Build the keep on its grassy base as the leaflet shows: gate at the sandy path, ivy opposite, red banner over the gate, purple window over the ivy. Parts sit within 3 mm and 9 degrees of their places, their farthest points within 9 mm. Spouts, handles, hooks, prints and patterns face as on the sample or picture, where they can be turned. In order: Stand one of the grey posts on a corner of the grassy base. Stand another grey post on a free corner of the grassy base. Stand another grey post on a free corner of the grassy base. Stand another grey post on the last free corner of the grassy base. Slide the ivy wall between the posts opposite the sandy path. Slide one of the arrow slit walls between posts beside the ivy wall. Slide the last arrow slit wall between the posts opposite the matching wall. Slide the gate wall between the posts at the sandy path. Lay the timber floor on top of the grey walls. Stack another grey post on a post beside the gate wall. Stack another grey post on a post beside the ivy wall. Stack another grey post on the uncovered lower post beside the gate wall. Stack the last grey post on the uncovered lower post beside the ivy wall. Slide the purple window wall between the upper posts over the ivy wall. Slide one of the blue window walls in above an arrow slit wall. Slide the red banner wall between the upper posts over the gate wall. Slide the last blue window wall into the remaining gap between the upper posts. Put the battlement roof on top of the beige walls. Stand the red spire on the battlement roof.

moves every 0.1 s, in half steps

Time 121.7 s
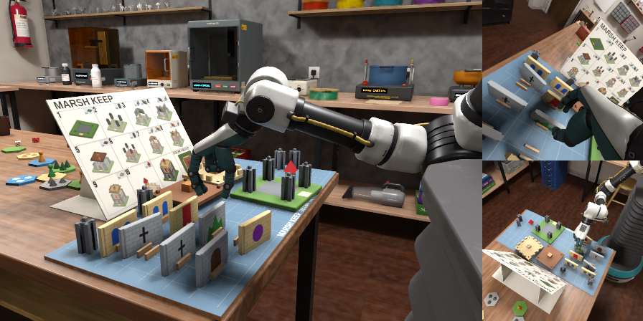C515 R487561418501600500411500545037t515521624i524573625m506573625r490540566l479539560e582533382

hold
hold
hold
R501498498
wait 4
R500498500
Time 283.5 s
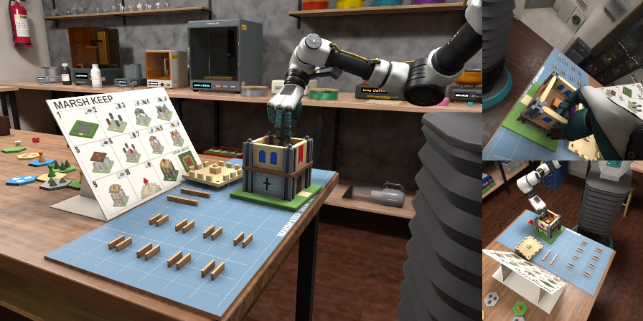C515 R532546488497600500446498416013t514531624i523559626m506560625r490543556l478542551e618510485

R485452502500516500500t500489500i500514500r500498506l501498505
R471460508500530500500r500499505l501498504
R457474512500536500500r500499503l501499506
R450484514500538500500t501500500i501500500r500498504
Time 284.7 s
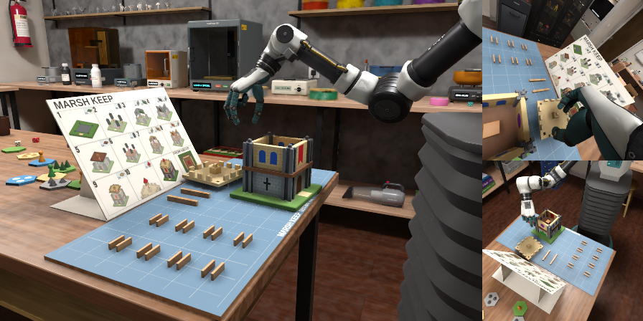C515 R503537498499600501403499477037t515521624i524573626m506573625r490540566l478539559e592520471

R449502516500538500500
R449506516502538501500
R452514515502540501500
R457524512501538498500
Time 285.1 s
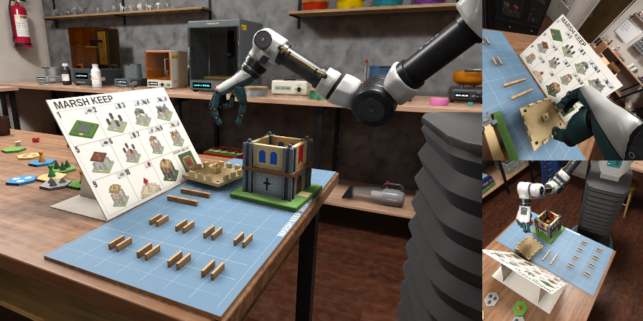C515 R492539502499600500400499506037t515521624i524573626m506573625r490540566l478539559e579521463

R464532510501538498500
R469540507502538501500
R477546506502538501500
R484550504502538501500
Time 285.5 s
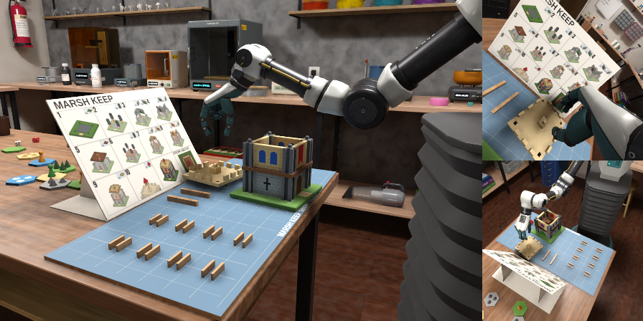C515 R485548504500600500406500534037t515521624i524573626m506573625r490540566l478539559e572521455

R491552502500538500500
R496550501500536500500
R498540499502526501500
R501532498502516501500
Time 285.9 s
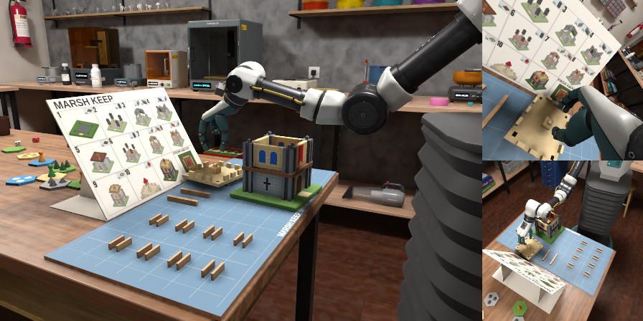C515 R483559505500600500418500557037t515521624i524573626m506573625r490540566l478539559e570524450

R501518498500508500500
hold
hold
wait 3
R503496497
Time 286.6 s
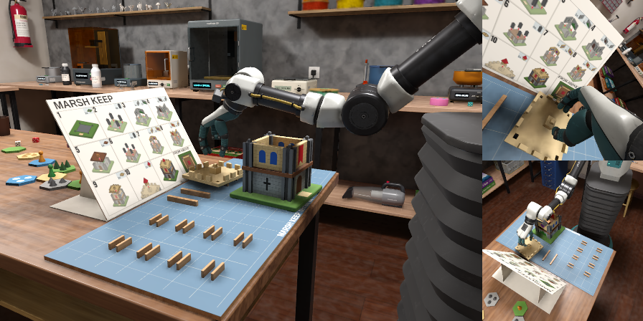C515 R483562505500600500420500559037t515521624i524573626m506573625r490540566l478539559e570524449

R505496497
hold
hold
R501494498
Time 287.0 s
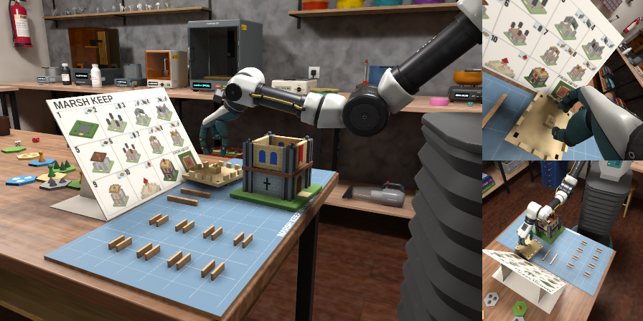C515 R483562505500600500420500559037t515521624i524573626m506573625r490540566l478539559e570524449

hold
R501498498
R501508498
R501520498
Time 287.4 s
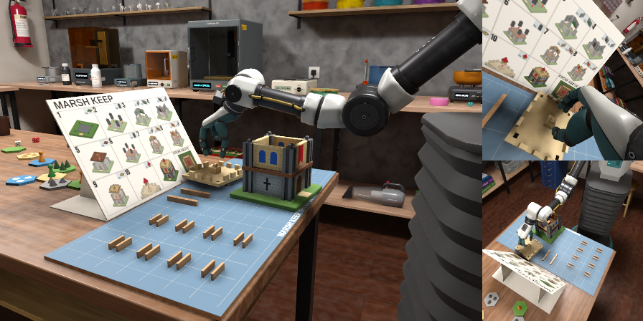C515 R483564505500600500420500559037t515521624i524573626m506573625r490540566l478539559e570524449

R503542497
R501554496
R501544496
R501520498501500502500
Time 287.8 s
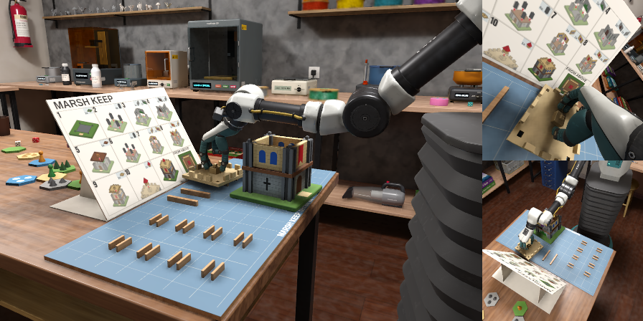C515 R483573505500600500420500559037t515521624i524573626m506573625r490540566l478539559e570525447

R501506498
hold
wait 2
Rt500505500i500494500m500495500
hold
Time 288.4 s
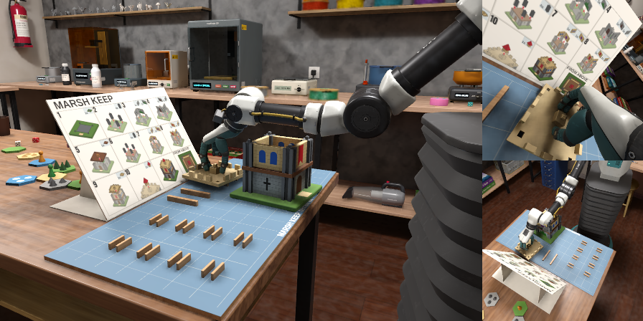C515 R483574505500600500420500559035t515522624i524572626m506572625r490540566l478539559e570525447

Rt500505500i500493500m500495500
Rt500505500i500493500m500495500
Rt500504500i500493500m500495500
Rt500504500i499498499m500495500
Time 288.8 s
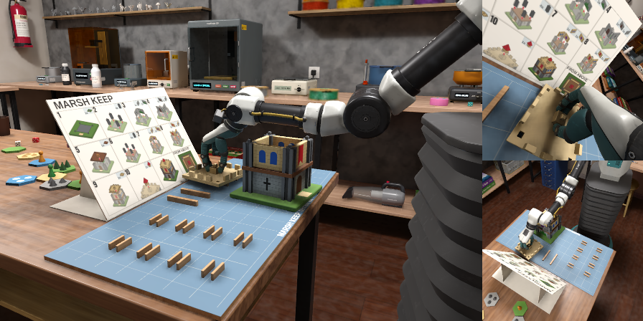C515 R483574505499600500420500559023t515527625i524564626m506565626r490540566l478539559e570525447

Rt500499500i499499499m500494500
Rt500510497i499492498m500496498r500500499
Rt501520494i499487497m499493496r500500497l501500498
Rt503529490i498485495m499490494
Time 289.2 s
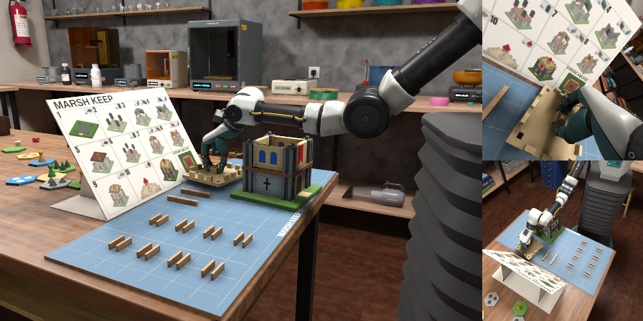C515 R483574505500600500420500559020t515527624i524562626m506563625r490540565l479539559e570525447

R503484497t503527490r500500497l501500497
R503460497i497485495m500489496r500500497
R502428499t503527491l500500498
R506398495502498501500t503526491r500500497l500500498
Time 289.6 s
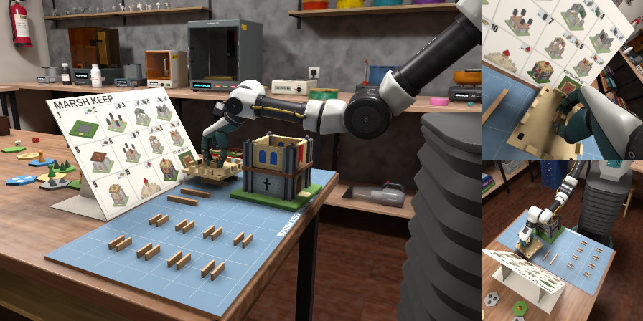C515 R483568504499600500420500559019t515528624i524563626m507563625r491540561l479540556e571525448

R513386491500496500500
R521384485500496500500m499488495r500500497l500501498
R534394477500496500500
R550402467500496500500r499501498l500501498
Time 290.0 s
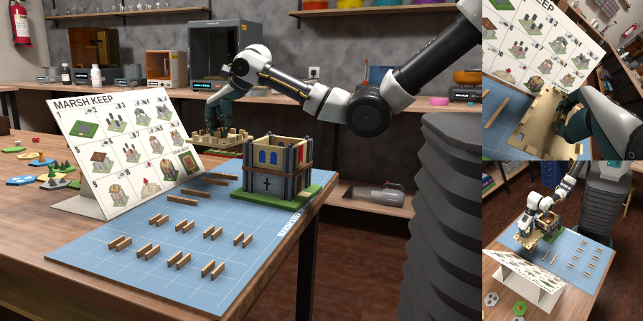C515 R487545502499600501418499557019t515528624i524562626m507563625r491540558l479540553e573525451

R567424455
R583450445500496500500
R591474439r500501499l500501499
R595484434499496498500
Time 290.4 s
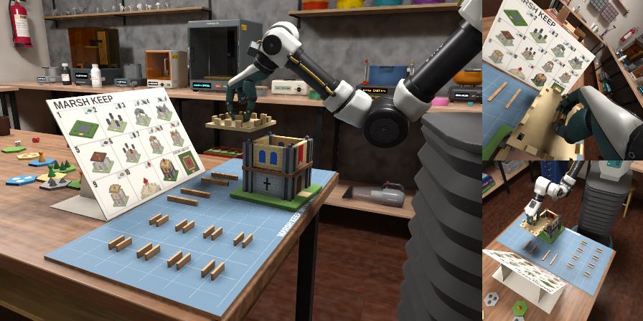C515 R504534491498600501417498555019t515528624i524562626m507563625r490541557l478541552e585532452

R594492436499496498500
R592496437498496499500r500501499l500500499
R574506449498496499500
R548520466
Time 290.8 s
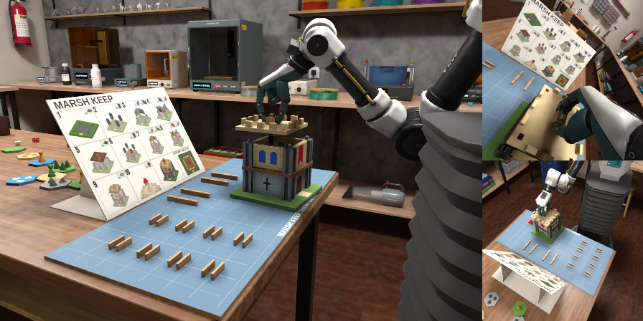C515 R522534479499600501415498553019t515528624i524562626m507563625r490542556l478542551e602538451

R524520482
R509508492
R501500496
hold
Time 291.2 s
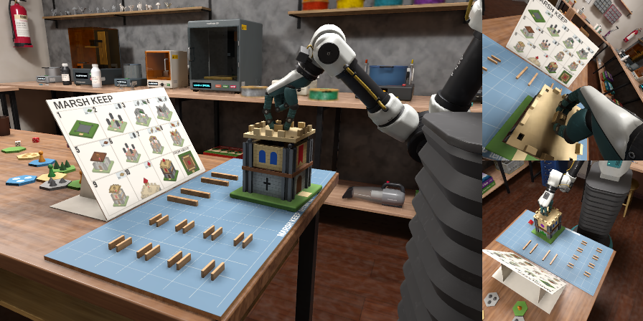C515 R526538477499600500415499552019t515528624i524562626m507563625r490542556l478542551e607540450

hold
hold
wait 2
R499496498501502502500
R499496498501504502500
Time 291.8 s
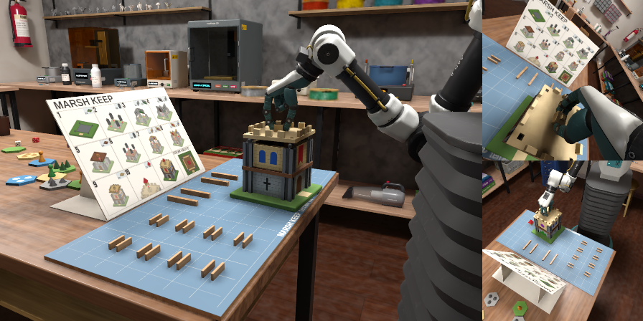C515 R525538477499600500415499553019t515528624i524562626m507563625r490542556l478542551e607540449

R499498498
R501498498
R501500498502500501500
R501502498
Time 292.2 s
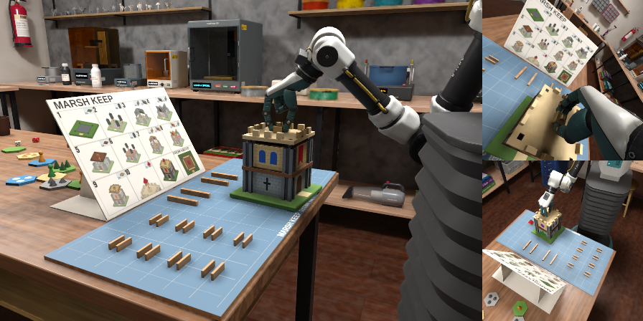C515 R525539477498600501416498554019t515528624i524562626m507563625r490542556l478542551e607540448

R501504496
R501504496
R503506497
R501506496t504526491m499488494r500501500
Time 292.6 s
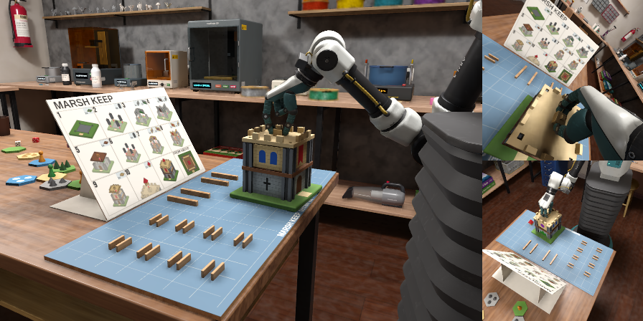C515 R525541477498600501416498554019t515528624i524562626m507563625r490542556l478542551e608541447

R501504496
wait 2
R501502498t502514497i499492498m500494498
R501500498t500501500i500500501m500500501
R501498498t500498500i500502500m500502500
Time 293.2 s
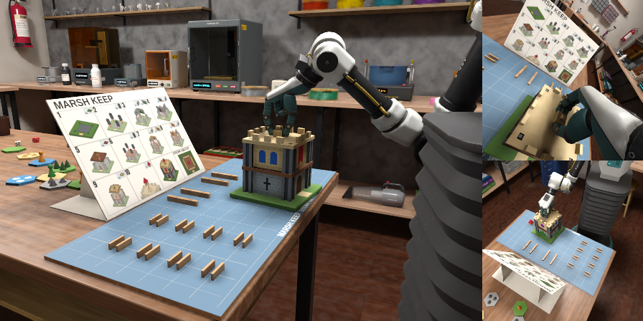C515 R525541477498600501416497554022t515527625i524564627m507564626r490543556l478542551e609541447

R501498498t500496500i500504500m500504500
R501496498t500491499i500512499m500510499r500499502l500499501
R501492498t500487500i499515499m500513500r500500504l501497503
R501484496t500493500i499510499m500509500r500499504l501498505
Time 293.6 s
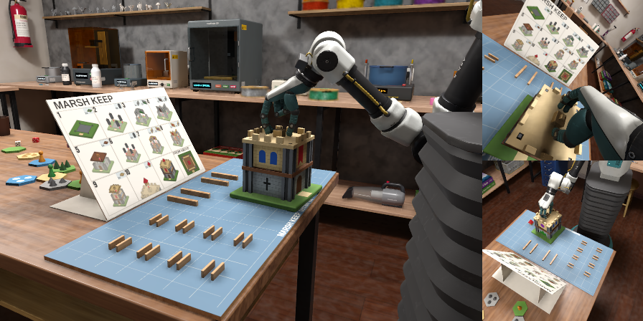C515 R525541477498600501416498554044t515517624i524576626m507575625r490542559l478540553e609541447

R501476498r500498506
R498460501500498500500i500499500r500498505l500500502
R495452509500492500500r500499504l500501503
R485462535500482500500t500501500
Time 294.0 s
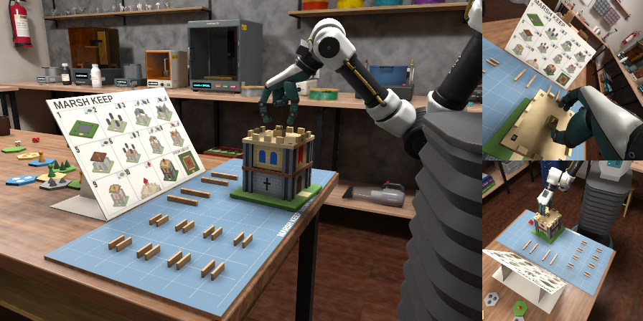C515 R524533479498600501413498550046t515516624i523577626m507577625r490540564l478540557e606538453

R477478562500470500500r500500502l500500503
R475488578500464500500
R477492579500464500500
R483494570500464500500
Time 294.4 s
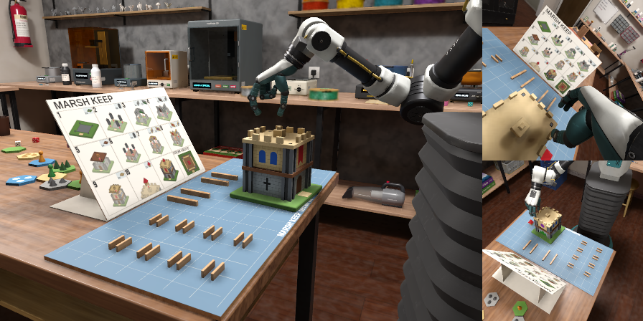C515 R520531496499600500404499526045t515517624i524577626m507577625r490540566l478539559e613522476

R490496562499464502500
R500498556499464502500
R510500549500464500500
R522502538500464500500
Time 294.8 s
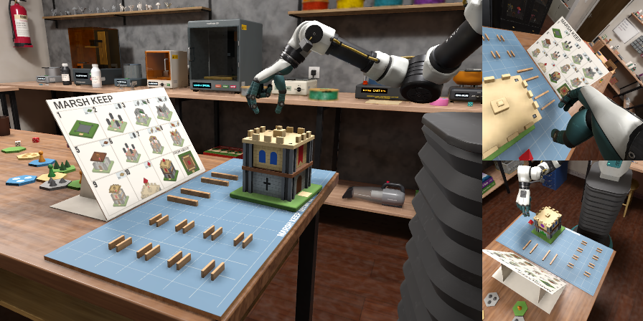C515 R520532507499600500400499499045t515517624i524577626m507577625r490540566l478539559e617509485

R531506530500464500500
R538514520500464500500
R541518510500464500500
R540524506500464500500
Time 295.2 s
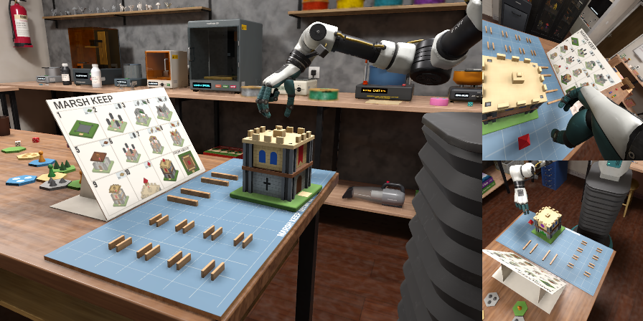C515 R528536512499600500404499472045t515517624i524577626m507577625r490540566l478539559e624499491

R539530501500464500500
R534534498500464500500
R530536498500462500500
R523540499500462500500
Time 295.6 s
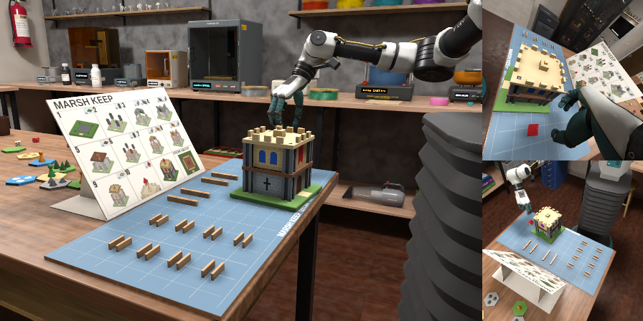C515 R535544512499600499415499447045t515517624i524577626m507577625r490540566l478539559e626497491

R520540497502464499500
R516542496502464499500
R511542497500464500500
R507542496500464500500
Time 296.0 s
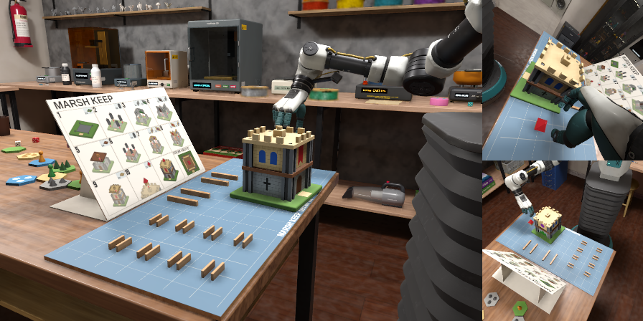C515 R538554512499600500433499426045t515517624i524577626m507577625r490540566l478539559e619505488

R505540497502466499500
R503534497501474498500
R501526496501484498500
R501516496502492501500
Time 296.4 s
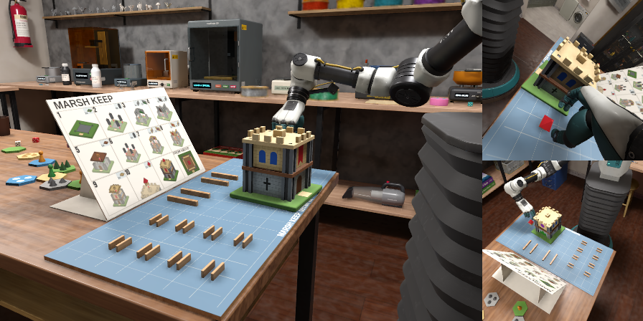C515 R539562512500600500446500416045t515517624i524577626m507577625r490540566l478539559e610511484

hold
R502496499
hold
hold
hold
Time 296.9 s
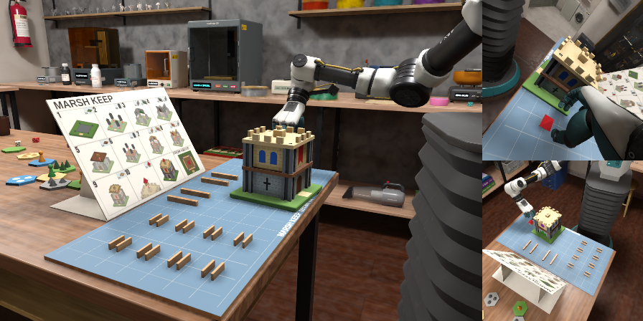C515 R539562512500600500447500415045t515517624i524577626m507577625r490540566l478539559e610512483

R503508497498500499500
R503522497
R501538498
R501550498
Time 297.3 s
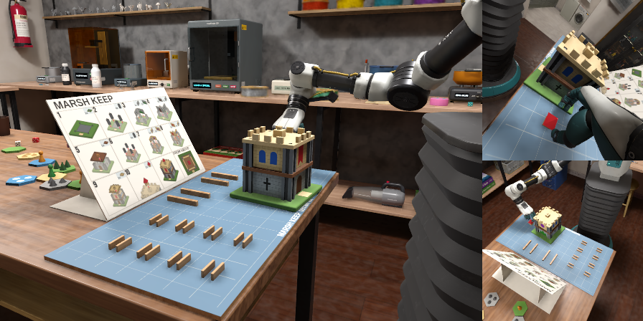C515 R539569512500600499447499415045t515517624i524577626m507577625r490540566l478539559e608513482

R503560497
R503554497
R501538496
R501518498
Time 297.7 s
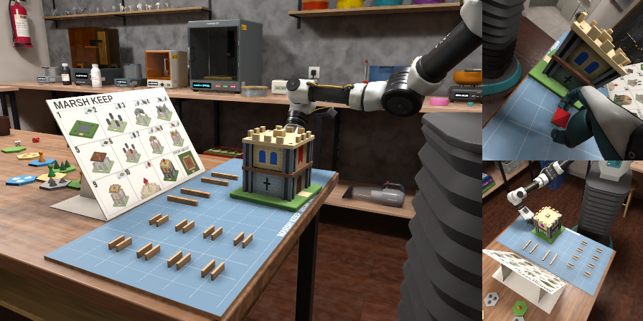C515 R539579512500600499447499415045t515517624i524577626m507577625r490540566l478539559e603517478

R502506499
hold
R501496496
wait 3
Rt500505500i500494500m500495500
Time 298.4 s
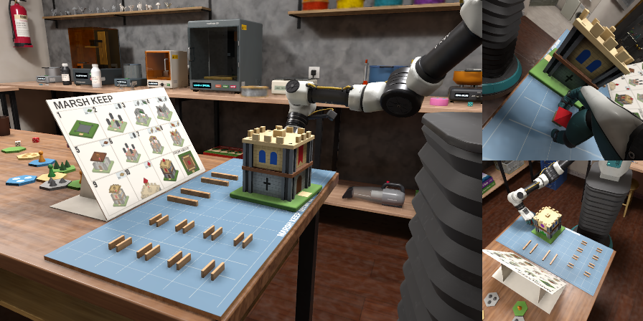C515 R539580512500600499447500415045t515517624i524577626m507577625r490540566l478539559e602517478

hold
Rt500505500i500494500m500495500
Rt500505500i500494500m500495500
Rt500504500i500494500m500495500
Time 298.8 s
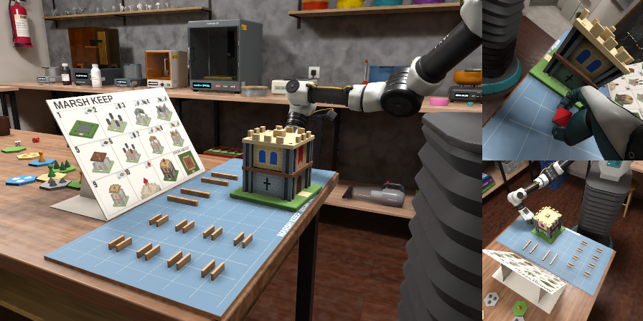C515 R539580512500600499447500415033t515522625i524569626m507571625r490540566l478539559e602517478

Rt500504500i500494500m500495500
Rt500505500i500494500m500495500
Rt500505500i500494500m500495500
Rt500500499i500499500m500494500
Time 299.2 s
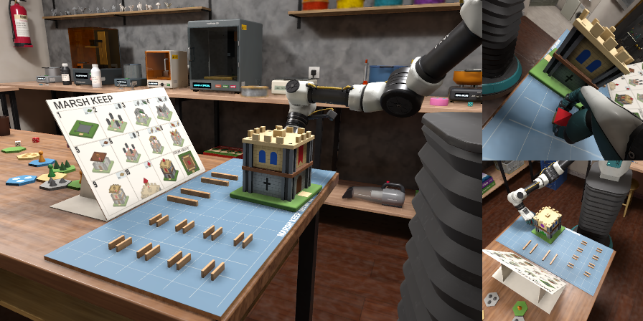C515 R539580512500600499447500415023t515526625i524563626m507565626r490540566l478539559e602517478

Rt501505499i500496499m500498499
Rt501514496i499492497m499495497r500500498l501500499
Rt502523493i498489496m499492496r500500497l501500497
R501486496t502525492i498488496m499490496
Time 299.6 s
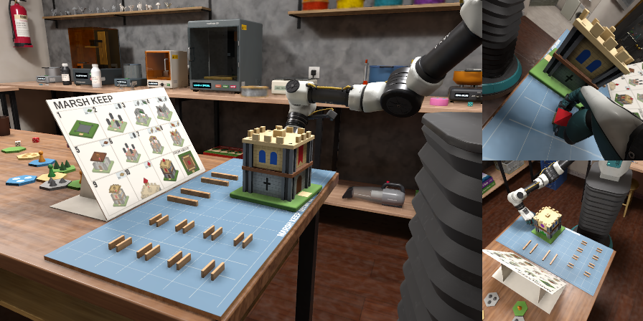C515 R539580512500600499447500415020t515527624i524562626m506564625r490540564l479539558e602517478

R501464496i498488496r500500497
R501438496t503523493r500500497l501500498
R501414496i498487496m500490496l501501498
R500400494r500500497l500501498
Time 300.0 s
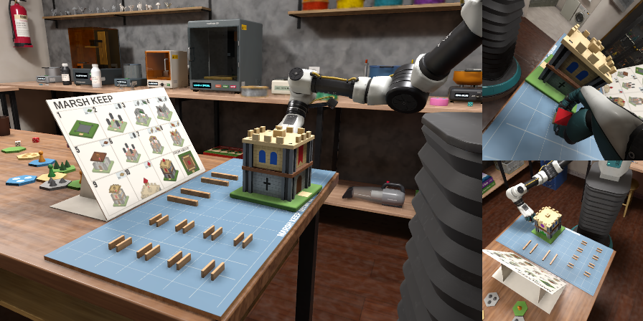C515 R539569512500600500447500415020t514528624i524562626m506564625r491540561l479540555e607514481

R499394489
R496394480r500500497l500500498
R490394470500498500500
R485402458r499501498l500501498
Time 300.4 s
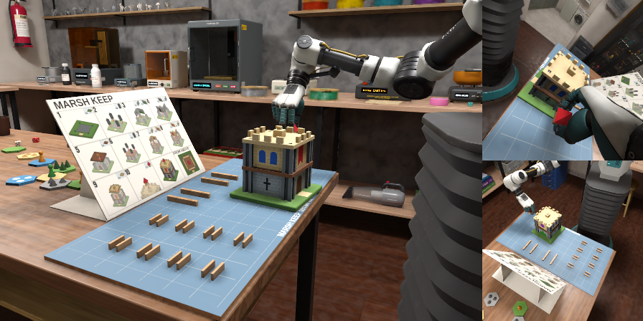C515 R537546508500600500447500415020t514528624i524562626m507564625r491540558l479540553e613506487

R479412444
R475430430498500499500
R471452416r500501499l500501499
R467470407
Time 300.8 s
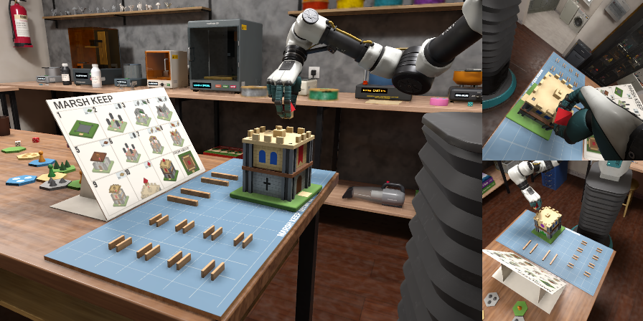C515 R532532494500600500448500415020t514528624i524562626m507564625r490541557l478542552e612505488

R465480406
R471494423r500502499
R484512449
R493518475498498499500
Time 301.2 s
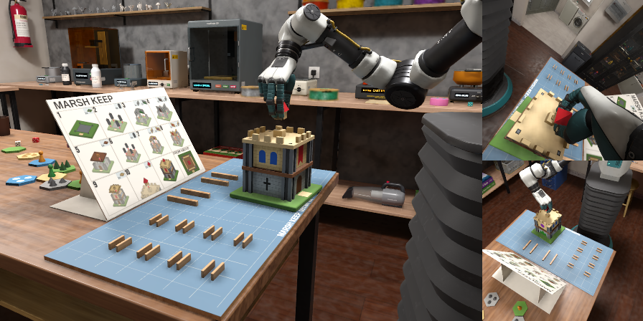C515 R526531478501600500448500415020t514528624i524562626m507564625r490543556l478542551e606513482

R498510491
hold
hold
hold
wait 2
